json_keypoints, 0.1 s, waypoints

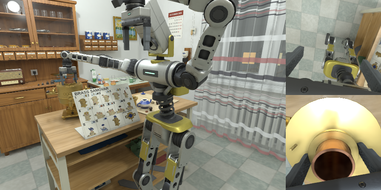R 331 -692 272, 0 0 -100, -99 -12 0, 90. L 307 147 528, 0 0 -100, 0 -100 0, 110. Base. Camera 682 660 524, -60 -76 -27, -78 62 -1
{"right": {"points": [331.4, -692.0, 391.8, 385.8, -685.4, 271.8, 277.0, -698.7, 271.8]}, "left": {"points": [307.4, 147.4, 648.0, 307.3, 82.5, 527.9, 307.4, 212.5, 528.0]}, "base": [0.0, 0.0, 0.000]}

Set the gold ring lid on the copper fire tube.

{"right": {"points": [331.4, -691.9, 391.8, 392.7, -684.6, 271.8, 270.0, -699.5, 271.8]}, "left": {"points": [307.7, 148.5, 648.5, 307.6, 83.6, 528.4, 307.6, 213.6, 528.5]}, "base": [0.4, 0.0, 0.000]}
